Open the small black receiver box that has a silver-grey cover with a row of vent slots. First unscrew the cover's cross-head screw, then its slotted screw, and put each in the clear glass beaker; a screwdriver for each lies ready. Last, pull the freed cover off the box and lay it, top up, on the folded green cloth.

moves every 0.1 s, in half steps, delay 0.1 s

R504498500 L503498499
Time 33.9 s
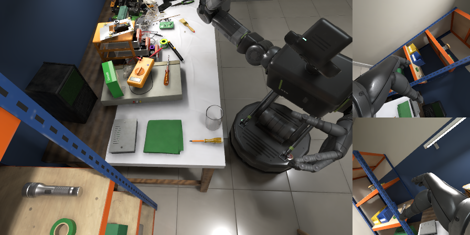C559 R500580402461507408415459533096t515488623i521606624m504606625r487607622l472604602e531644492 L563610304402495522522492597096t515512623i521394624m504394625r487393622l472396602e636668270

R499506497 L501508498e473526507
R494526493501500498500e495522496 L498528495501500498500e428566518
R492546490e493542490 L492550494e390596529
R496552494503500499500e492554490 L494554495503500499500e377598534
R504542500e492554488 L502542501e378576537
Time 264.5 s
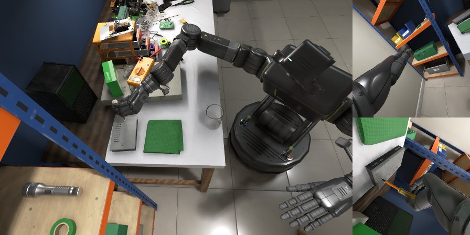C559 R431661365404527502501510401014t516531624i521559625m504561624r488559621l473558610e506655459 L579663275461591484584542534030t556396575i527356597m505346601r482355598l461379588e689660272

hold
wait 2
R500500500
R500496500
hold
hold
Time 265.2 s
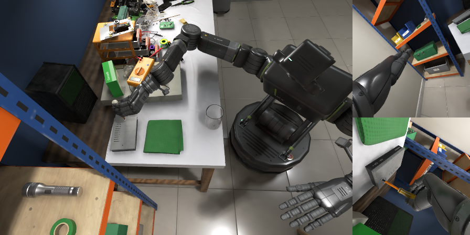C559 R431662365404526502501510401014t516531624i521559625m504561624r488560621l473558610e506655459 L579663275461591484584542534030t556396575i527356597m505346601r482355598l461379588e689660272

R503500499
R503504499
hold
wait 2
R499498502
R499492502
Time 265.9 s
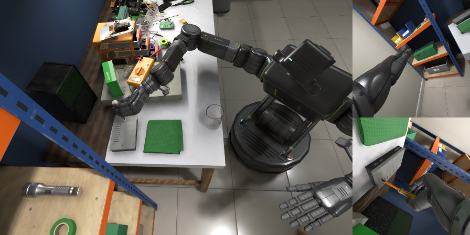C559 R431662364404526502501510401014t515531624i521559625m504561624r488560621l473558610e505656458 L579663275461591484584542534030t556396575i527356597m505346601r482355598l461379588e689660272

hold
hold
R504496502
R504500502
R502504501
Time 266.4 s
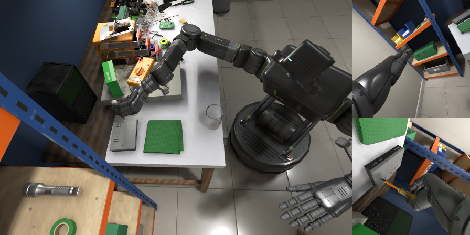C559 R430661364404527502501510401014t516531624i521559625m504561624r488559621l473558610e505655458 L579663275461591484584542534030t556396575i527356597m505346601r482355598l461379588e689660272

R501506503
Rt503542478i499472485m501489495r500494498
hold
hold
R500498500
R500496500500502500500
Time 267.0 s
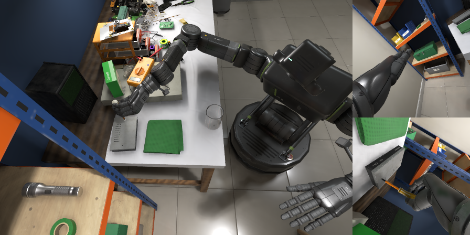C559 R431662365404526502501510400014t516531624i521559625m504561624r487559621l473558610e506656459 L579663275461591484584542534030t556396575i527356597m505346601r482355598l461379588e689660272

R500496500500516500500
R501496498500528500500e488484464
R501494492500536500500
R501494494500538500500
R501496494500540500500
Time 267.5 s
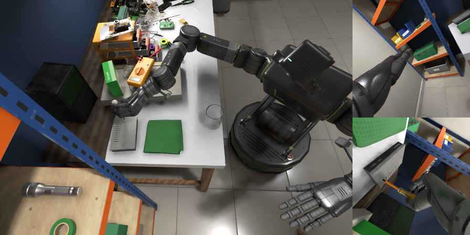C559 R430661365405527517485510402014t516531624i521559625m504561624r487559621l473558610e504653453 L579663275461591484584542534030t556396575i527356597m505346601r482355598l461379588e689660272

R500496496500540500500
R499496493500538500500
R498496495500538500500
R498498495502538501500
R498498495502540501500e501482421
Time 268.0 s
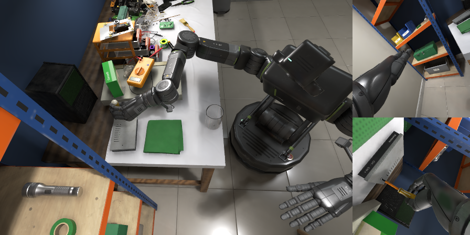C559 R430661364416527547454510412014t516531624i521559625m504561624r487559621l473558610e501650438 L579663275461591484584542534030t556396575i527356597m505346601r482355598l461379588e689660272

R498498495500538500500
R497494497499538502500
R497498497500538500500
R497498497500538500500
R497498497500538500500
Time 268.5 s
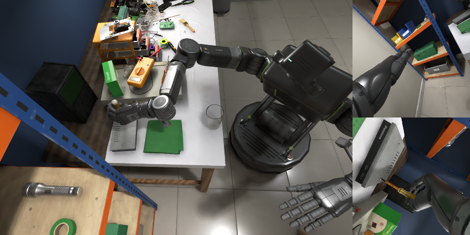C559 R430661364436527572428510432014t516531624i521559625m504561624r487559621l473558610e502647420 L579663275461591484584542534030t556396575i527356597m505346601r482355598l461379588e689660272

R496498498500538500500
R495498498502538501500
R496496500502536501500
R500498500499524502500
hold
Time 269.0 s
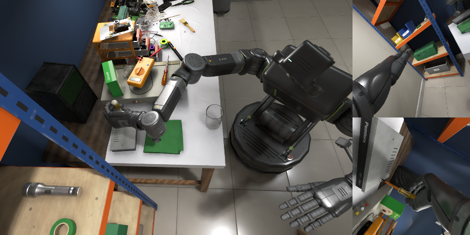C559 R429661363462526589410511459014t516531624i521559625m504561624r487559621l473558610e507649399 L579663275461591484584542534030t556396575i527356597m505346601r482355598l461379588e689660272

hold
hold
hold
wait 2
R503498503
hold
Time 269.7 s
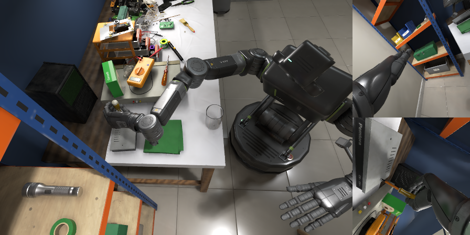C559 R429661363466527590408510463014t516531624i521559625m504561624r487559621l473558610e508650396 L579663275461591484584542534030t556396575i527356597m505346601r482355598l461379588e689660272

R503502503
Rt502542478r502493498
R501504503
hold
R501502503
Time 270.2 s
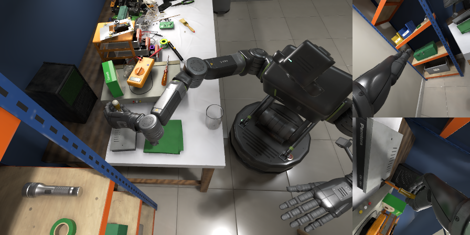C559 R430662364466526590408509463014t515531624i521559625m504561624r488559622l473558610e508650396 L579663275461591484584542534030t556396575i527356597m505346601r482355598l461379588e689660272

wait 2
R503502503501482498500
R506502505501464498500e475484583
R508502510500454500500e471486603
R508502512500452500500
R508502510499452497500
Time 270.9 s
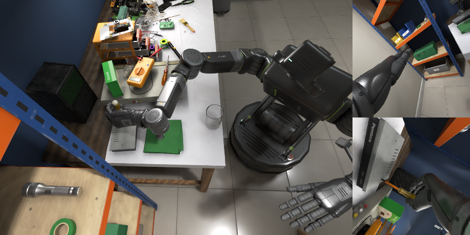C559 R430662364450526582416510446014t515531624i521559625m504561624r488560622l473558610e504647409 L579663275461591484584542534030t556396575i527356597m505346601r482355598l461379588e689660272

R507498508499452497500
R507498508501452498500
R507500510500452500500
R507500510500452500500
R506500511498452499500e505516586
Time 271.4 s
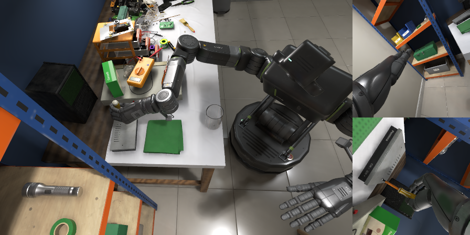C559 R430662364422526556444510418014t515531624i521560625m504561625r488560622l473558610e501649432 L579663275461591484584542534030t556396575i527356597m505346601r482355598l461379588e689660272

R504498511500452500500e509514581
R502500510500450500500e512516576
R502500510501450498500
R501500512501450498500
R501500512501452498500
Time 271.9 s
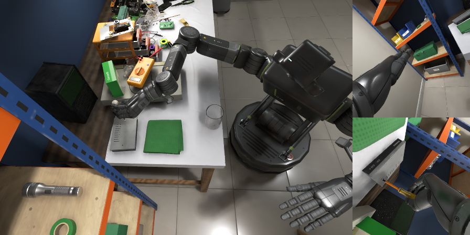C559 R431662365406526521481510402014t515531624i521560625m504561625r488560622l473558610e504653452 L579663275461591484584542534030t556396575i527356597m505346601r482355598l461379588e689660272

R499500511500454500500
R499500508498470499500
hold
R502500501
hold
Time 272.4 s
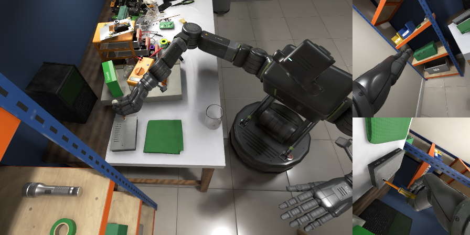C559 R430662365404526492510509401014t515531624i521560625m504561625r488560622l473558610e507656462 L579663275461591484584542534030t556396575i527356597m505346601r482355598l461379588e689660272

hold
R499496502t503541479r500492497
R500494500503502499500
R501496498503516499500
R502496495500530500500
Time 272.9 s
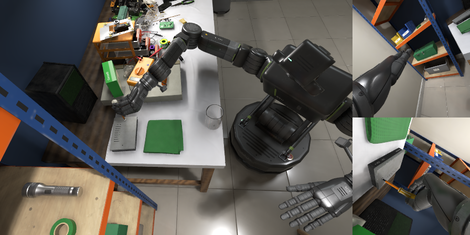C559 R430662365404527494509510401014t516531624i521559625m504561624r488559622l473558610e507656462 L579663275461591484584542534030t556396575i527356597m505346601r482355598l461379588e689660272

R503496493499540502500
R501494492499544502500e483480442
R501494492500544500500e486476434
R501494494500544500500e488478431
R501498494500544500500
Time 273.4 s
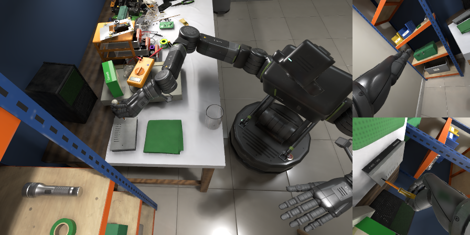C559 R430661365407527526476510404014t516531624i521559625m504561624r488559622l473558610e504653451 L579663275461591484584542534030t556396575i527356597m505346601r482355598l461379588e689660272

R499500493500544500500
R499498493500542500500
R498496495500542500500
R498496495502542501500
R498498495502544501500e506486410
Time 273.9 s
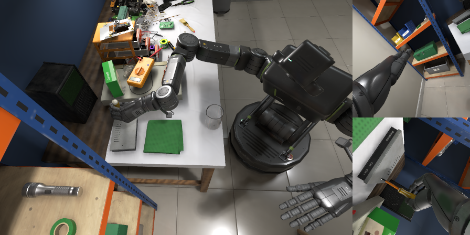C559 R430661364423527558442510419014t516531624i521559625m504561624r488559622l473558610e501649433 L579663275461591484584542534030t556396575i527356597m505346601r482355598l461379588e689660272

R498498495500544500500
R497496497499542502500
R495498498500542500500
R493500497500544500500
R493498497500544500500t502541479r501492496
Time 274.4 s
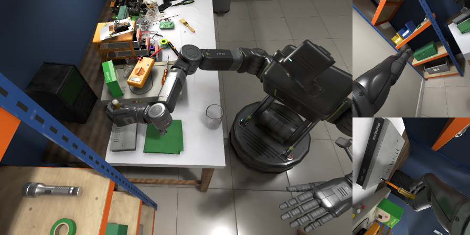C559 R430661364449527582417510445014t516531624i521559625m504561624r488559622l473558610e503647412 L579663275461591484584542534030t556396575i527356597m505346601r482355598l461379588e689660272

R496498498500540500500
R499498502500526500500
R501498503
Rr501494497
hold
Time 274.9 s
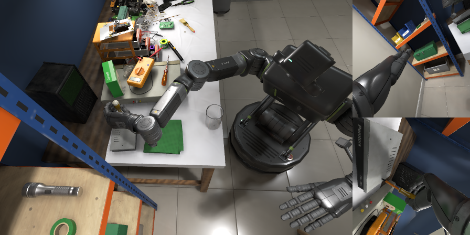C559 R430661363470527592406510466014t516531624i521559625m504560624r488559621l473558610e509650393 L579663275461591484584542534030t556396575i527356597m505346601r482355598l461379588e689660272

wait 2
R501502503
R501504503500496500500
R503504503500482500500
R506504507500466500500
R507504510500454500500e466488608
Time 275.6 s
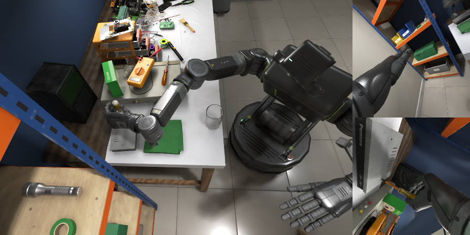C559 R430662363465526590408510462014t516531624i521559625m504560624r488559621l473558610e508650396 L579663275461591484584542534030t556396575i527356597m505346601r482355598l461379588e689660272

R508504510500448500500e473490613
R509504509498444499500e479496614
R508504510499444497500e485504610
R508504512501444498500
R506504511501444498500
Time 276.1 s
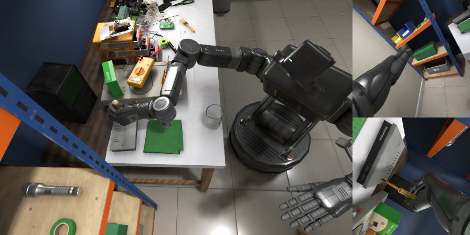C559 R430662364431526568432510427014t515531624i521559625m504560624r488559621l473558610e502647424 L579663275461591484584542534030t556396575i527356597m505346601r482355598l461379588e689660272

R506504511501442498500
R505504513501442498500
R505504513501442498500
R503504512501442498500e515522584
R501504512501442498500e517518578
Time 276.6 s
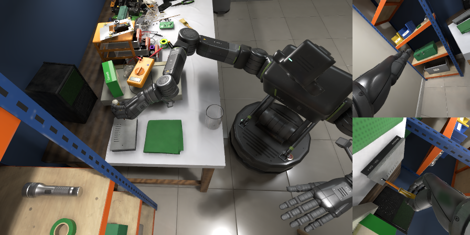C559 R431662364408526529472510404014t516531624i520559625m504560624r488559621l473558610e503652448 L579663275461591484584542534030t556396575i527356597m505346601r482355598l461379588e689660272

R500506513500444500500i499471485r500494498e519518566
R499504511498456499500e514514546
R499504508e506508520
Re500502504
hold
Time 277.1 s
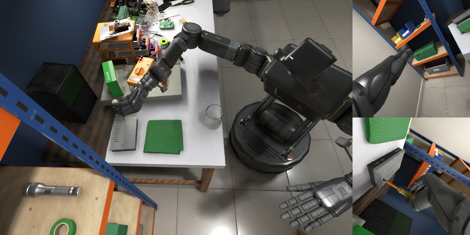C559 R430662365404526493510509401014t516531624i520559625m504560624r487559621l473558610e507656461 L579663276461591484584542534030t556396575i527356597m505346601r482355598l461379588e689659272

hold
R501500503
R501496503503502499500
R501496498503520499500
R502496495502540501500
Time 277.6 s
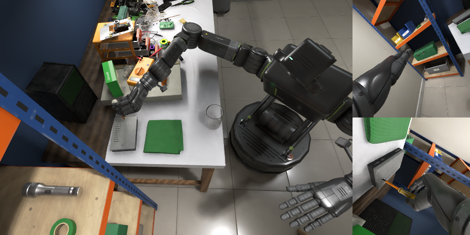C559 R430662365404527495508510401014t516531624i521559625m504560624r487559621l473558610e507656461 L579663275461591484584542534030t556396575i527356597m505346601r482355598l461379588e689660272

R502496490499554502500
R502496490499558502500e477474419
R500496491499558502500e484470409
R500494491500558500500
R497494492500558500500
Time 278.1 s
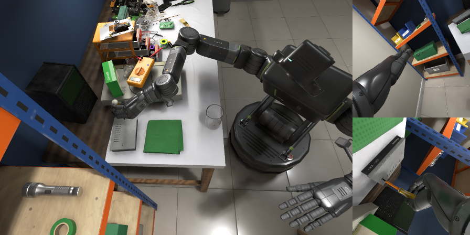C559 R430662365411527537464510407014t516531624i521559625m504560624r487559621l473558610e503651446 L579663275461591484584542534030t556396575i527356597m505346601r482355598l461379588e689660272

R497496492500556500500
R497500492502556501500
R497500492502556501500
R494500493500558500500
R494498495500556500500e525502373
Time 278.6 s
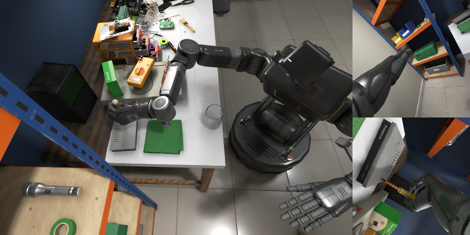C559 R430661364439526574425510435014t516531624i521559625m504560624r487559621l473558610e502647421 L579663275461591484584542534030t556396575i527356597m505346601r482355598l461379588e689660272

R495498498500550500500
R495496498502544501500
R496500500500536500500
R498500499500522500500
R501500503
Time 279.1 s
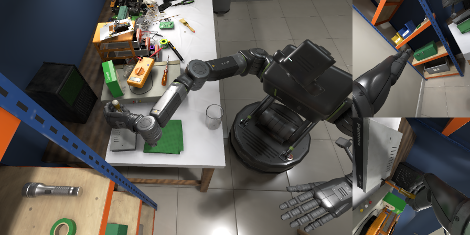C559 R430661363472527592406510468014t516531624i521559625m504560624r487559621l473558610e509650393 L579663275461591484584542534030t556396575i527356597m505346601r482355598l461379588e689660272

R502502505
R501504507500494500500
R502504505500480500500
R505500504500466500500
R507500508500456500500
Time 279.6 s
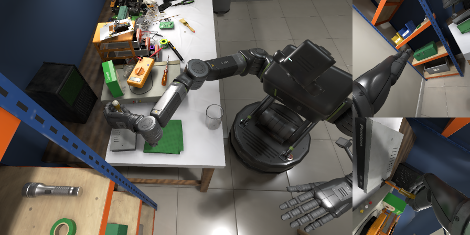C559 R430662363466526590408510462014t516531624i521559625m504560624r487559621l473558610e509650394 L579663275461591484584542534030t556396575i527356597m505346601r482355598l461379588e689660272

R508500510500450500500e470486609
R508500510498446499500
R508500510498444499500
R508500510500442500500
R506500511501442498500
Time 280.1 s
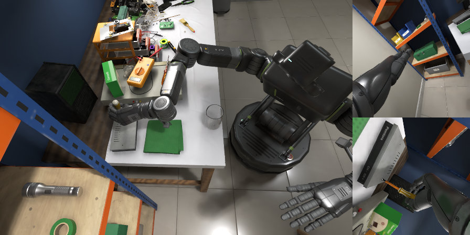C559 R430662364430526567433510426014t516531624i521559625m504560624r487559621l473558610e502647422 L579663275461591484584542534030t556396575i527356597m505346601r482355598l461379588e689660272

R504500511501442498500
R503500512501442498500e507518600
R503500512500440500500e511520597
R503500512500440500500e515524588
R500502513501440498500e517526578
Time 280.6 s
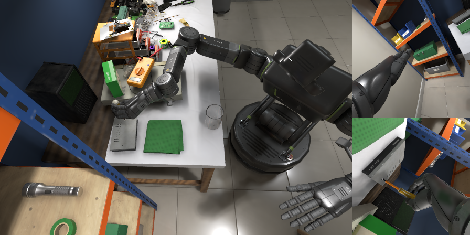C559 R431662365407526526476510403014t516531624i521559625m504560624r487559621l473558610e503651447 L579663275461591484584542534030t556396575i527356597m505346601r482355598l461379588e689660272

R499502513501442498500e518520567
R499500513498452499500e518512548 Le501496498
R497500507498472499500
R497500503
hold
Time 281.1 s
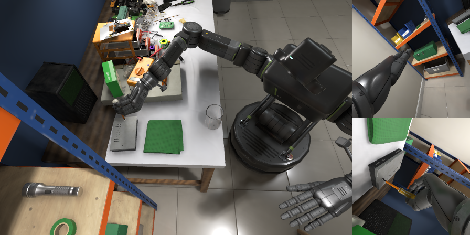C559 R431662365404526491512510401014t516531624i521559625m504560624r487559621l473558610e507655462 L579663276461591484584542534030t556396575i527356597m505346601r482355598l461379588e689659272

hold
R499496502
R500494500500504500500
R502494496502522501500
R501496492502542501500
R502494490500554500500
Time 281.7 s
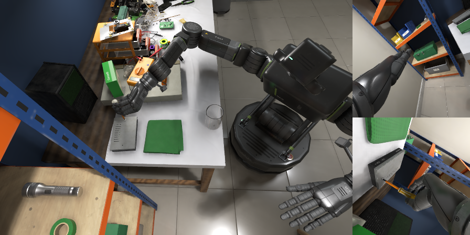C559 R430662365404527496507510401014t516531624i521559625m504560624r487559621l473558610e507655461 L579663275461591484584542534030t556396575i527356597m505346601r482355598l461379588e689659272

R500494491499558502500
R500494491499558502500e481472412
R500496491500558500500e487470402
R497496492500558500500e493472396
R497496492500558500500
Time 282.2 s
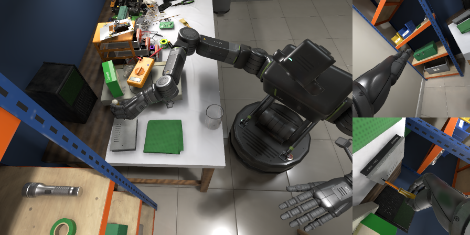C559 R430661365412527540461510408014t516531624i521559625m504560624r487559621l473558610e502650442 L579663275461591484584542534030t556396575i527356597m505346601r482355598l461379588e689660272

R497496492502558501500
R496498494502558501500
R494498493500558500500
R494500495500556500500
R495498496500550500500
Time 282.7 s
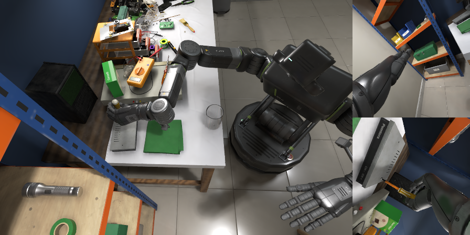C559 R430661364442526577422510438014t516531624i521559625m504560624r487559621l473558610e503647415 L579663275461591484584542534030t556396575i527356597m505346601r482355598l461379588e689660272

R495498498500544500500
R496498500500536500500
R499498502500522500500
R501500503
R500502504
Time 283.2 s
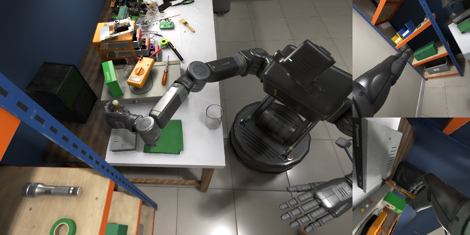C559 R430661363472527592406510469014t516531624i521559625m504560624r487559621l473558610e511650390 L579663275461591484584542534030t556396575i527356597m505346601r482355598l461379588e689660272

R500504504502494501500
R502504505502480501500t501541479m500490496
R506500507500466500500e465480587
R508500510498458499500e466478603
R509500509498450499500
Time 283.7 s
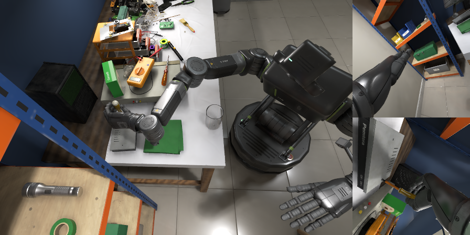C559 R430662363462526589409510459014t515531624i521559625m503561624r487559621l473558610e507649399 L579663275461591484584542534030t556396575i527356597m505346601r482355598l461379588e689660272

R509500509498446499500
R509500509498442499500
R508500510500442500500
R506500511500442500500
R504500511501442498500e501514604
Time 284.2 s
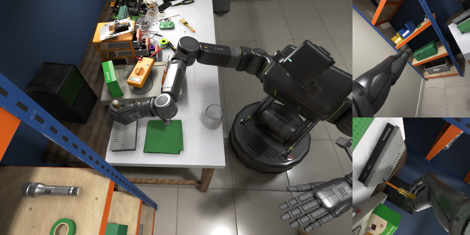C559 R430662364427526563437510423014t515531624i520559625m503561625r487560621l473558610e502647428 L579663275461591484584542534030t556396575i527356597m505346601r482355598l461379588e689660272

R503500512501442498500
R503500512501442498500
R503500512500440500500
R500500513500440500500
R499500513501440498500
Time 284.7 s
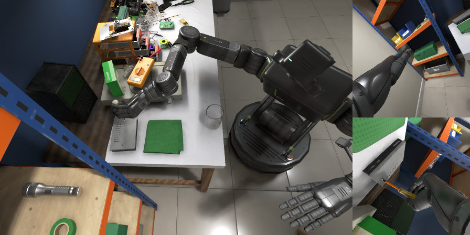C559 R431662365406526521481510402014t515531624i520559625m503561625r487560621l473558610e504652452 L579663275461591484584542534030t556396575i527356597m505346601r482355598l461379588e689660272

R497500512500452500500
R497498507498474499500
R498498504500490500500
hold
hold
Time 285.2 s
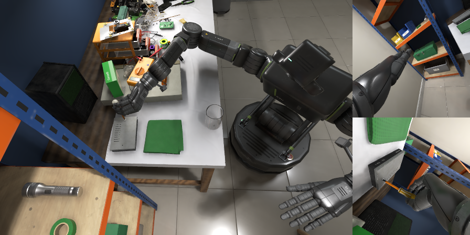C559 R431662365404526491512510401014t515531624i520559625m503561625r487560621l473558610e507656462 L579663275461591484584542534030t556396575i527356597m505346601r482355598l461379588e689660272

R499496502
R499492502500502500500
R500492500500510500500e497490488
R503494497500520500500e494486480
R503496493502536501500
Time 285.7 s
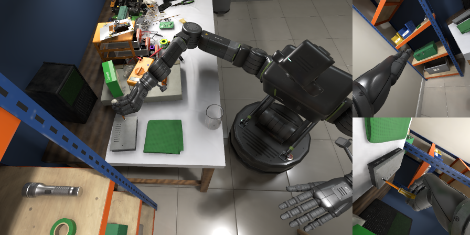C559 R430661365404527495508510401014t515531624i520559625m503561625r487560621l473558610e507655462 L579663275461591484584542534030t556396575i527356597m505346601r482355598l461379588e689660272

R502496490502550501500
R501496489500560500500
R500496491499562502500
R498496490499562502500e484474394
R498496490499562502500e491472388
